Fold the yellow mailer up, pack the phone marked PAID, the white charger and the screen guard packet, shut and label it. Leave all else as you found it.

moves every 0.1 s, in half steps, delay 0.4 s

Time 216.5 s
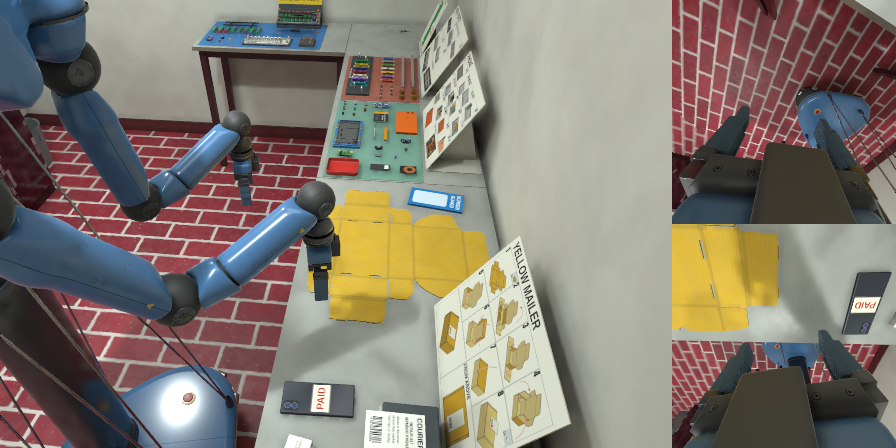C542 R489702432500600500511500401094e425668391 L432720536500600500511500401094e379683480

hold
B500502499
B500508497
B501516495
B502524492
B502531490
B502538487
B503543485
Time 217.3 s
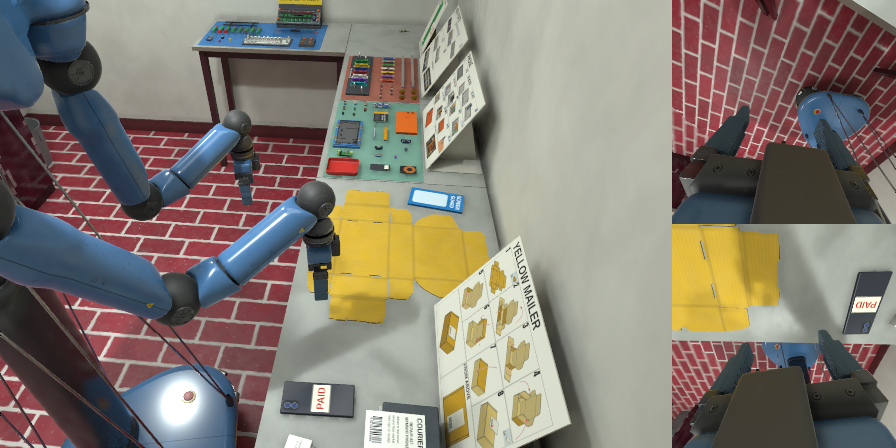C542 R489702433500600500510500400094e425668394 L433720538500600500510500400094e380683483

B504548484
B504552483
B504555481
B504556480
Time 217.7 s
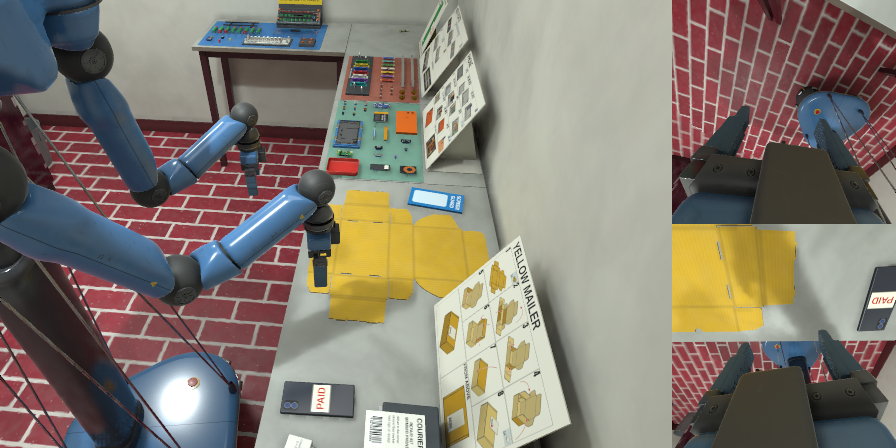C542 R489702445500600500506500400094e423668407 L437720551500600500506500400094e382683498

B504558480
B504558481
B504556481
B504553482
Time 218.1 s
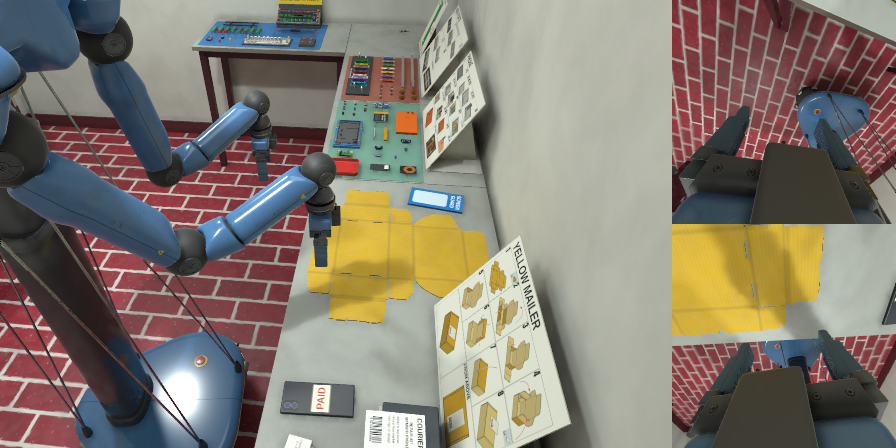C542 R490702461500600500500500400094e422668427 L444720570500600500500500400094e386683520

B503550483
B503545484
B503539486
B502533489
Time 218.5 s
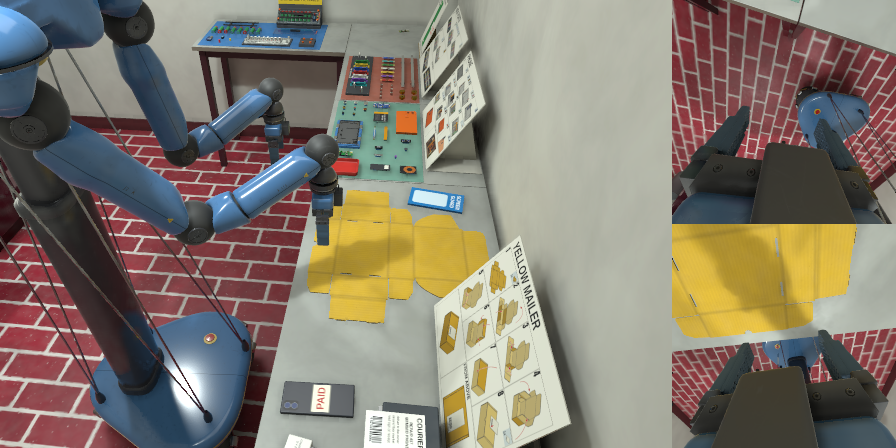C542 R492702479500600500495500400094e422668448 L453721590500600500495500400094e391683543

B501527491
B501519493
B501511496
hold
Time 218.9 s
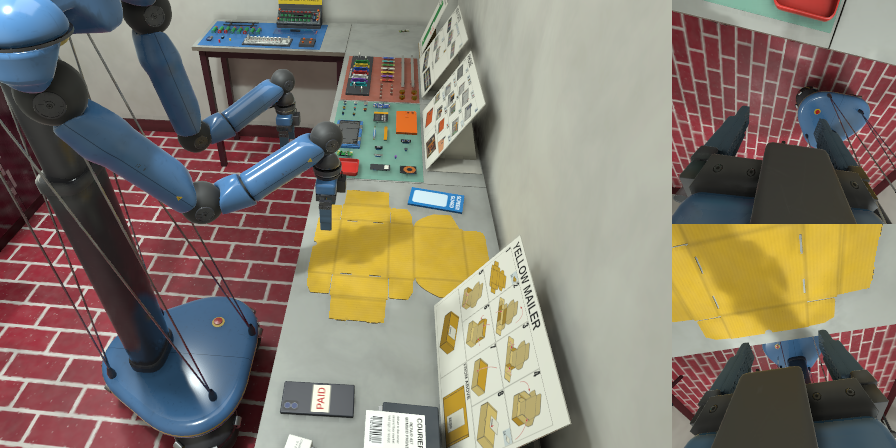C542 R494702491500600500490500400094e423668463 L459721604500600500490500400094e396683559

hold
hold
hold
hold
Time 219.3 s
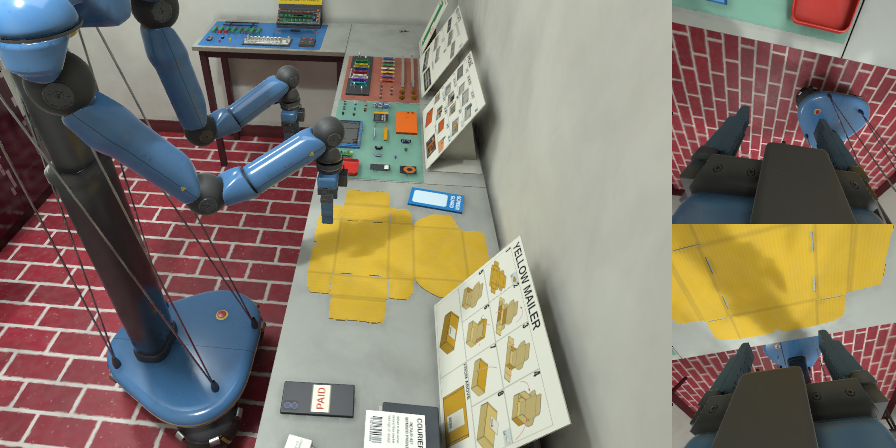C542 R495702495500600500489500401094e423668468 L462721608500600500489500401094e398683565

hold
hold
hold
hold
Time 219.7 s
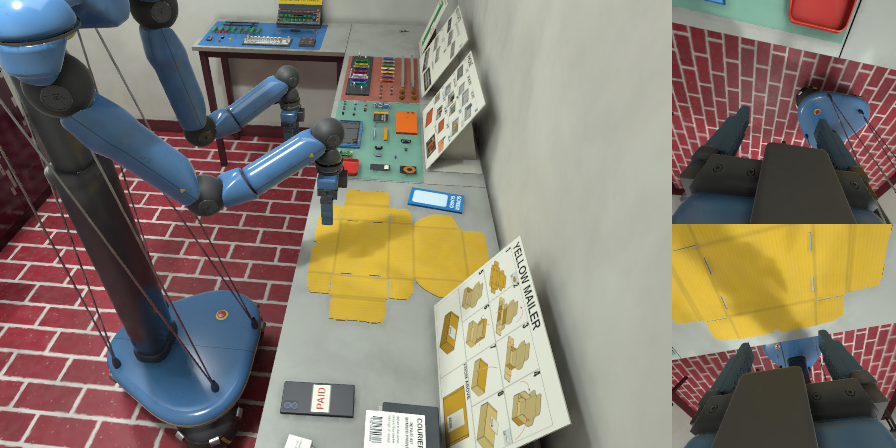C542 R495702494500600500489500401094e423668468 L462720607500600500489500401094e398683564

R518504476501500494460 L541494471503506493460
R540510455504502487460 L583492442507510486460
R549512444503502484460 L598490430506510483460
R549512444502502486500 L599490428504508482500
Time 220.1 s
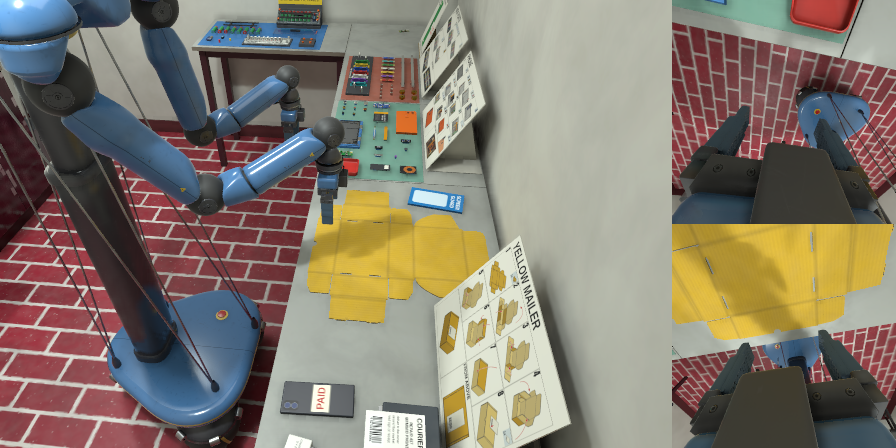C542 R495702494500600500489500401094e423668468 L462720608500600500489500401094e398683564

R547512445500502487460 L598490430502506481460
R544510446500502487460 L596490429502506483460
R544510446500502487460 L596490429499504484460
R547510445500500487460 L596490429497502483463
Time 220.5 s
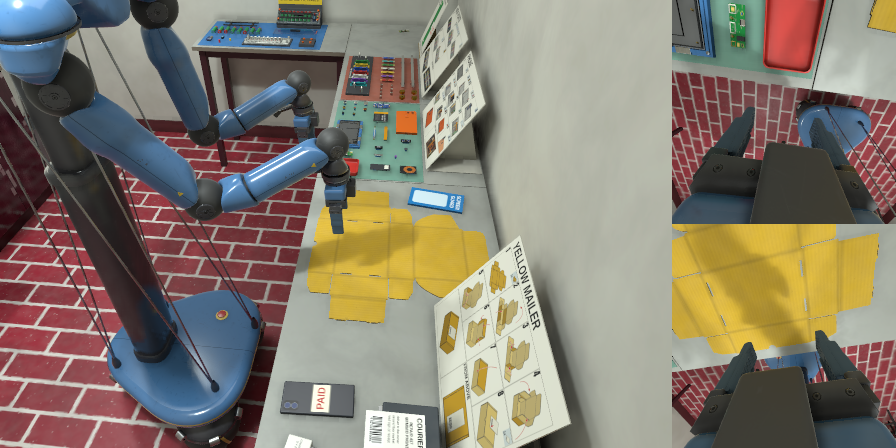C542 R505705483510599502488504401071e424669463 L481719594512599505483506402065e403682564

R547510445497500488472 L598490430496500485500
R545510444496500489500 L597488427494498488500
R545510444496500489500 L597488427492496489500
R545510444495500491500 L596490429492496489500
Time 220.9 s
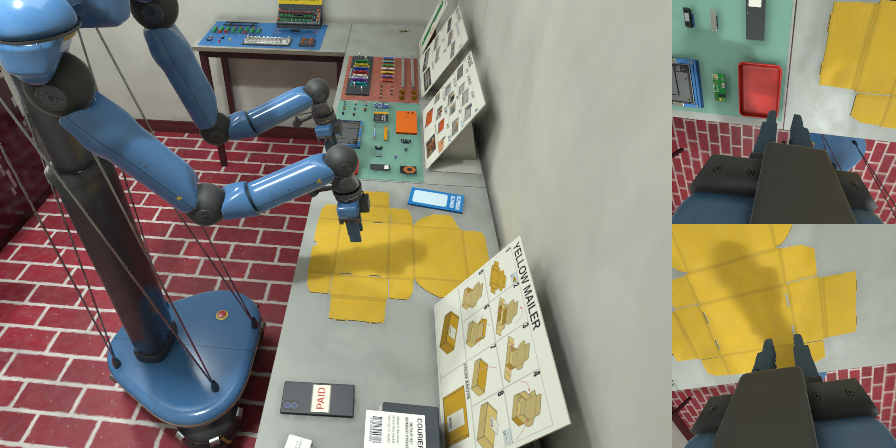C542 R515707471520598502488505401013e426668458 L503717579524597504481509402008e413680562

R544510446497500492500 L594490430493496492500
R544510446496498494500 L593488427493494497500
R543510443495498496500 L593488427491492500500
R539510446495498496500 L586490432492492503500
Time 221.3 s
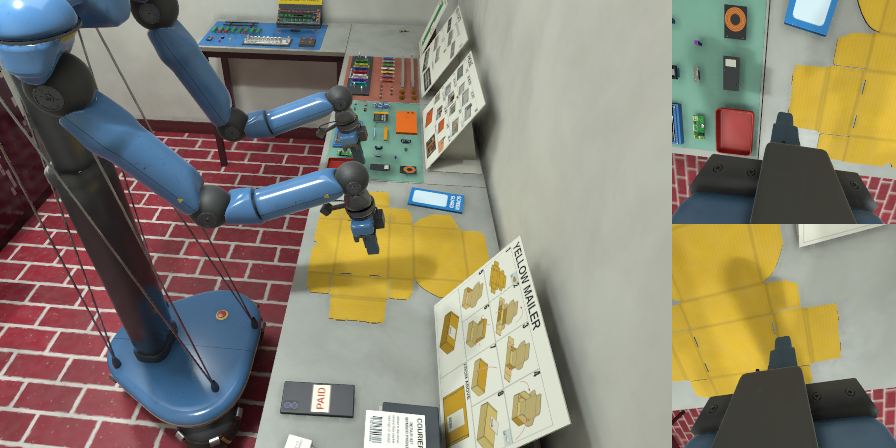C542 R525710459527596500488503401000e430666454 L524715563531595501483506402000e428674560

R524506469 L553494459
R507500490 L518496486
hold
hold
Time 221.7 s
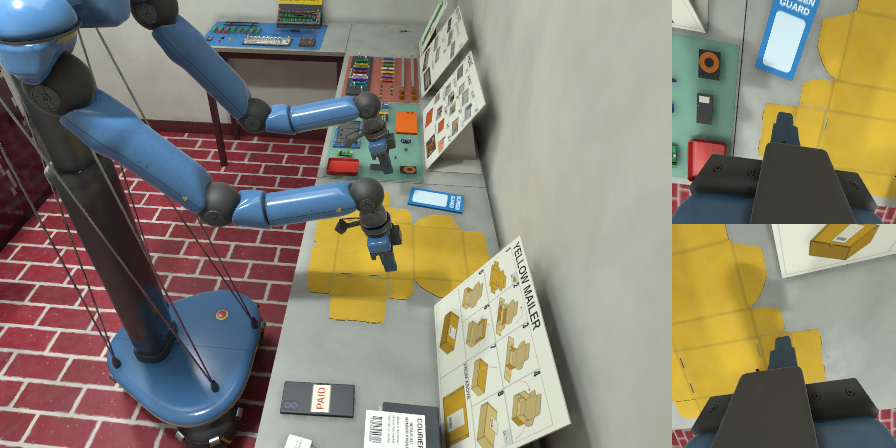C542 R535712447530595498489501401000e437660450 L544713548531595497489501401000e446662555

hold
hold
R502506501 L503506499
R500518500e499518502 L500518500e500518500
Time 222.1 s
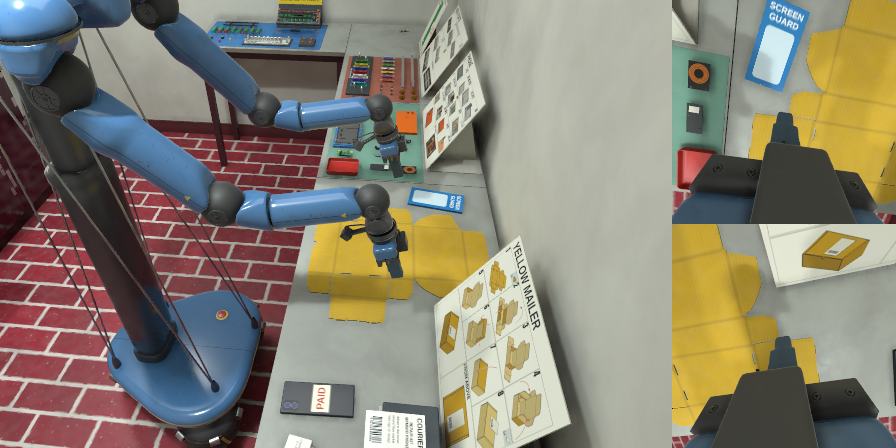C542 R535712446531595497490500401000e438660449 L546712547531595497489500401000e449660554

R500532500e500536500 L499532502e500536500
R498544499e500544500 L499542502e500544500
R500542500e500542500 L500542500e500540500
R500534500e499540502 L500536500e500540500
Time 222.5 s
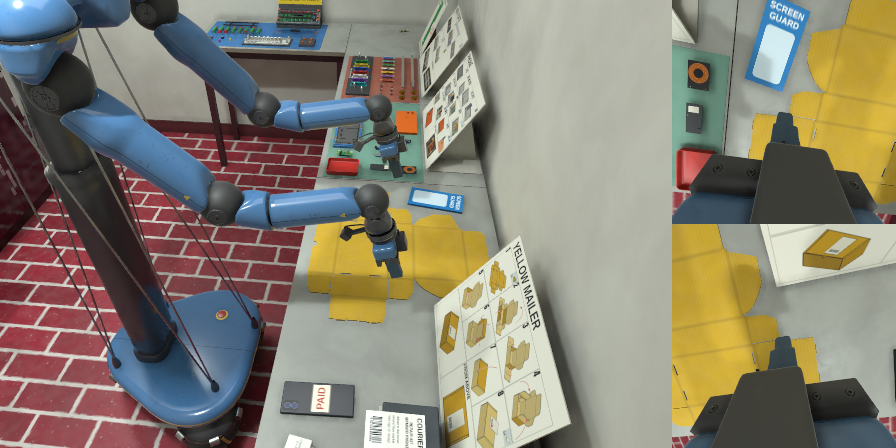C542 R536714446531595497490500401000e438661449 L547714546531595497489500401000e449662554

R500520500e500526500 L500520500e500526500
hold
hold
hold
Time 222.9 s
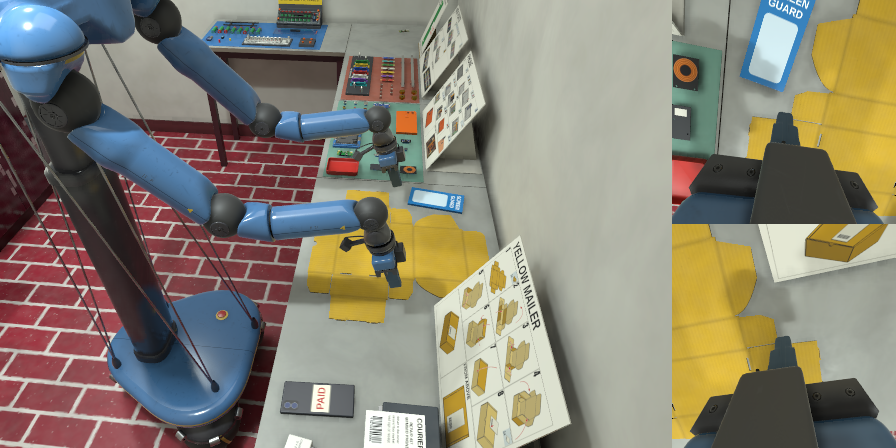C542 R536723446531595497490500401000e438670449 L546723547531595497489500401000e449671554

L498500499
hold
R501516498 L502516501
R502540496 L504542502
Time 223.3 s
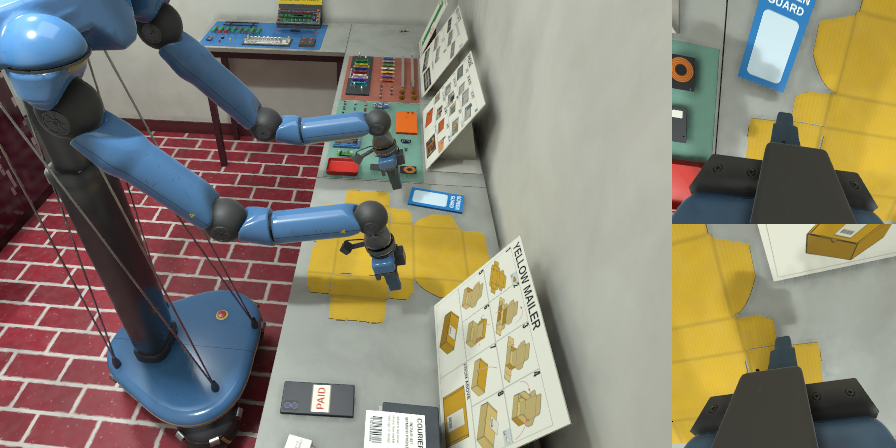C542 R536724446531595497490500401000e438671449 L546724547531595497489500401000e449672554

R503554493498500499500 L505556504
R505556494 L505560504499498502500
R502550496 L501552503
R497540501 L498540499
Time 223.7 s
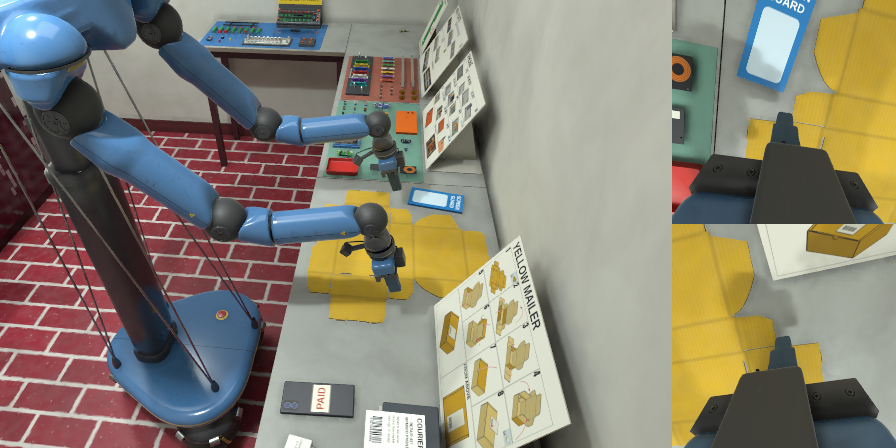C542 R536728445530595497490500401000e438671449 L547728547531595497489500401000e449672554

R490526506 L491524496
R483508512 L482508491
R470504512 L467504491
R457504506 L455504492
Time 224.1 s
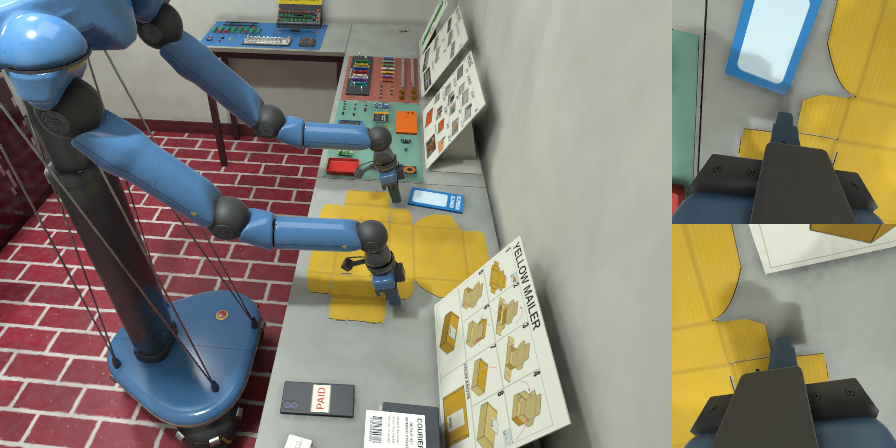C542 R536740445531595496490500401000e439670449 L547740547530595497490500401000e451670554

R445504498 L444504491
R436504494 L435504491
R428506492 L427504491
R423504490 L420504490
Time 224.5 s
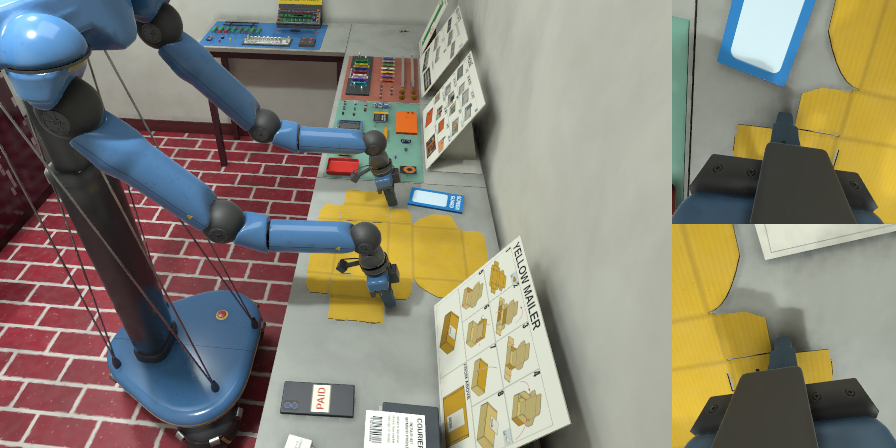C542 R531740446531595496490500401000e433675450 L542740546531595497490500400000e445675554

R418506490 L420504490
R420506490 L422504491
R427506491 L429504490
R435506493 L437504492
